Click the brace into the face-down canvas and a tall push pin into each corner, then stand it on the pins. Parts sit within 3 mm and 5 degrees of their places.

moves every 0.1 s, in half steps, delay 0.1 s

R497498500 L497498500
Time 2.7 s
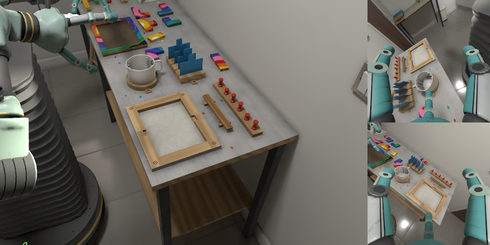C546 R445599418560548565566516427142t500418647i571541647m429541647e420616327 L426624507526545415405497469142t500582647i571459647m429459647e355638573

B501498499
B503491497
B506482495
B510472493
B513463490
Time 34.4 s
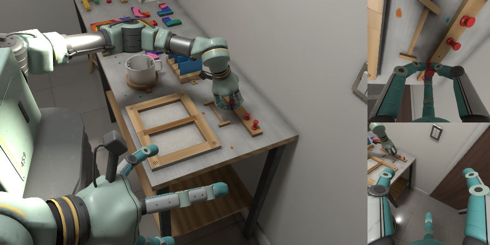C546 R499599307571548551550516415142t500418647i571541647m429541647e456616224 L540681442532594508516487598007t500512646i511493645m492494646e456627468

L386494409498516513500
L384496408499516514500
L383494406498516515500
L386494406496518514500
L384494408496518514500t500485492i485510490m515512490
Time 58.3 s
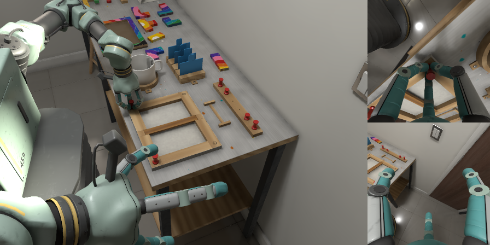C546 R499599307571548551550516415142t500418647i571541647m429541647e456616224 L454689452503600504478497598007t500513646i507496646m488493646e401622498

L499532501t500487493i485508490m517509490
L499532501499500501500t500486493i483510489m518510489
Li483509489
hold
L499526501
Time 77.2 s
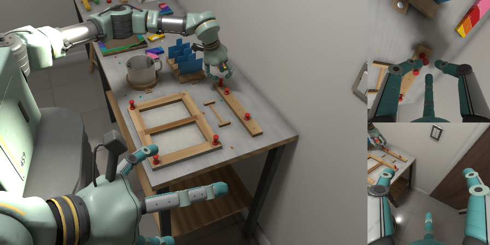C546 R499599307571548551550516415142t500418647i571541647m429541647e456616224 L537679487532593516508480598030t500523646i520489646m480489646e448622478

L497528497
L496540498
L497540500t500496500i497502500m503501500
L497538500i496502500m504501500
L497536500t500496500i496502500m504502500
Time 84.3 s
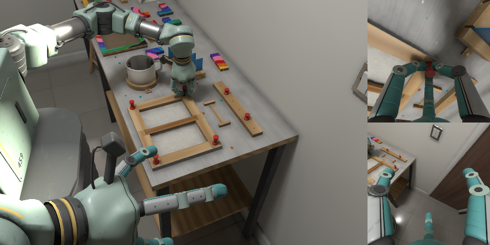C546 R499599307571548551550516415142t500418647i571541647m429541647e456616224 L502689472505599509507491599007t500514646i511495643m493496644e433624488

L496480501
Lt500492497i492504497m507505496
Lt500492496i491506495m509507494
L496486498t500491495i490506494m510508493
Lt500490495i489507493m511508492
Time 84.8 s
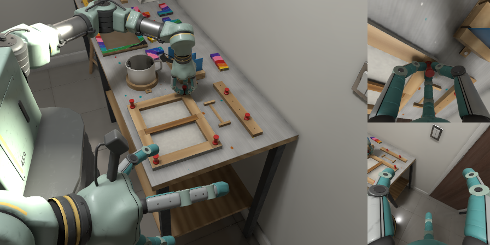C546 R499599307571548551550516415142t500418647i571541647m429541647e456616224 L502687472505599509508491599008t500514646i511494645m492495645e432622488

Lt500489495i488507493m512508492
Lt500488494i487508492m513509491
hold
Lt500487494i486509491m515510490
Lt500486493i485509490m516510489
hold
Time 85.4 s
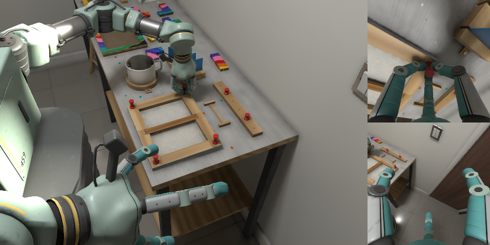C546 R499599307571548551550516415142t500418647i571541647m429541647e456616224 L502687472505599509508491599007t500514646i511494645m493495645e432622488

hold
L497498500
L497504500
L497508500t500490495i488508493m512508493
L499510499t500497499i496503498m504503498
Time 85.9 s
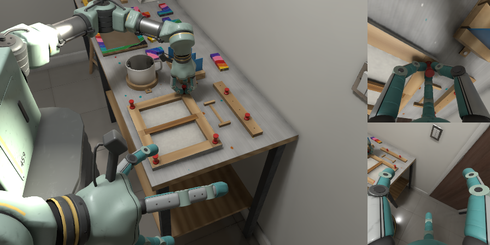C546 R499599308571548551550516415142t500418647i571541647m429541647e456616224 L502687472505599509508491599007t500513646i511494645m493495645e432623488

L499508499t500501500i501500500m499500500
L499502499t500502500i502499500m498499500
L499492499t500499499i500500499m501500499
L499472499500498500500t500500499i500499499m500500499
L497450494500496500500t500505499i505497500m494496500
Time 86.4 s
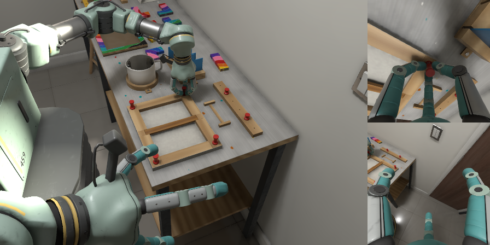C546 R499599308571548551550516415142t500418647i571541647m429541647e456616224 L502688472505599509508491599011t500516646i512493645m491494645e432623488

L493440480499488501500t500516500i514492502m482490501
L487444458496480501500t500519500i517491502m482490502
L481460425493468501500t500512500i511494501m487493501
L475476398491460502500t500503500i504497500
L471488378490454504500t500498500
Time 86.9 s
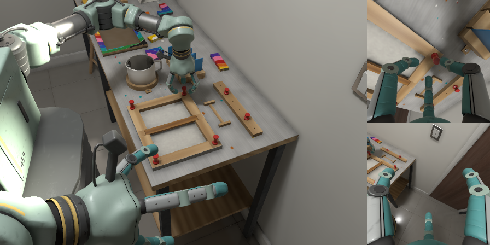C546 R499599307571548551550516415142t500418647i571541647m429541647e456616224 L500679463504600507493494600049t500534646i528484646m473484646e434620488

L468494372490450504500
L472498388490450504500
L475500407490454504500
L479508420491466502500
L478516422
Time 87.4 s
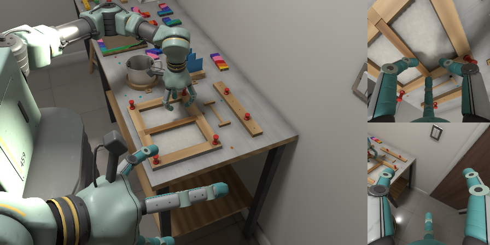C546 R499599307571548551550516415142t500418647i571541647m429541647e456616224 L495679442500600501464499593048t500532646i527484646m472484646e439624484

L480528427497490500500
L482534435
L488528454
hold
hold
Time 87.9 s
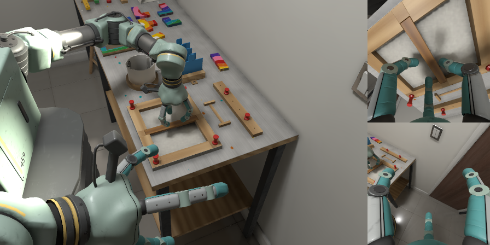C546 R499599307571548551550516415142t500418647i571541647m429541647e456616224 L493684431500600500460500592048t500532646i527484646m472484646e443630480

hold
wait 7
L497498503
hold
hold
hold
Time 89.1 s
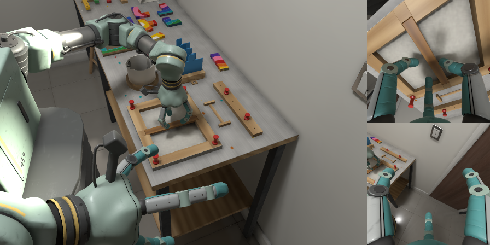C546 R499599307571548551550516415142t500418647i571541647m429541647e456616224 L492685431500600500460500592048t500532646i527484646m472484646e442630480

L493516504
L487532504500502500500t500496500i497502500m503502500
L487546504t500490500i492505500m504502500
L491546502t500496500i497502500m504502500
L496534501t500495500i496502500m504502500
Lt500497500i497502500m504502500
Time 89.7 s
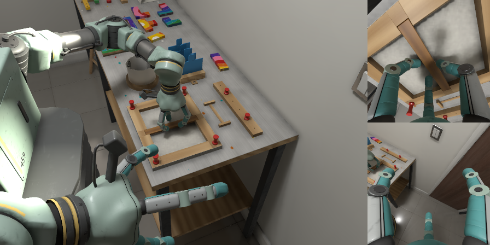C546 R499599307571548551550516415142t500418647i571541647m429541647e456616224 L491691431500600500461500592037t500526646i523487646m476486646e441634480

Lm504503500
Lt500499499i499502499m502502499
Lt500495498i495504498m505504498
Lt500492497i491506496m508506496
Lt500492497i491507496
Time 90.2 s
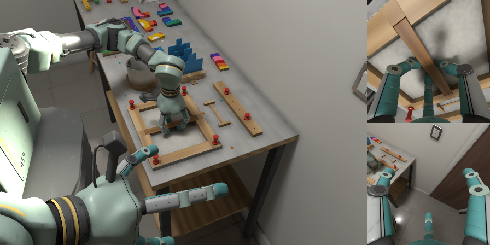C546 R499599307571548551550516415142t500418647i571541647m429541647e456616224 L491693431500600500461500592030t500523646i519487646m481487646e441635480

Lt500491496m507507496
L494498500t500490496i495507497m505507497
L481498493
L463498485t500491497i496508498m504508498
L443498476
L431500471
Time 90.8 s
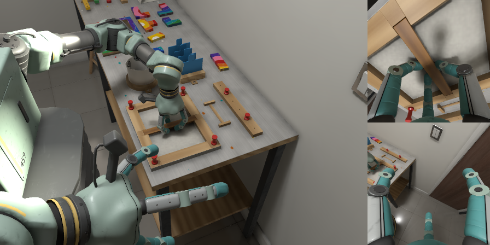C546 R499599307571548551550516415142t500418647i571541647m429541647e456616224 L488693430500600500461500592027t500523646i516488645m483488645e439635481

L428500468i498508498m503508498
L436500471t500493497i498505498m503505498
L454500479499498501500t500497499i499502499m501502499
L474496489t500501500i501499500m500499500
L486486496t500502500i502499500m498499500
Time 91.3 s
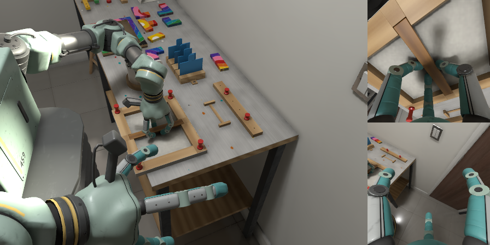C546 R499599307571548551550516415142t500418647i571541647m429541647e456616224 L477693425500600500460500592028t500524646i516488645m483488645e437637482

L494472500t500503500i503499500m497498500
L497452500t500504500i504498500m496498500
L499436501t500504500i508497501m493498501
L499422501t500503500
L499418501i506499501m495499501
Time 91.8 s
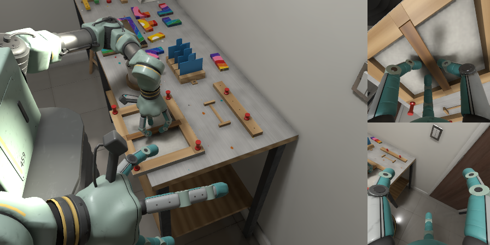C546 R499599307571548551550516415142t500418647i571541647m429541647e456616224 L476686424500600499460500592040t500530647i522485646m477485646e438632483

L497434500
hold
L497482500
hold
hold
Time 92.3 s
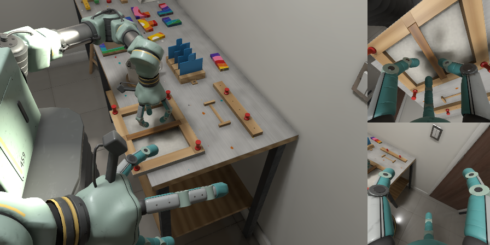C546 R499599307571548551550516415142t500418647i571541647m429541647e456616224 L476677424500600500460500592045t500531647i526485646m474485647e439628483

hold
B499499502
B498495508
B496490517
B494484527
B491479536
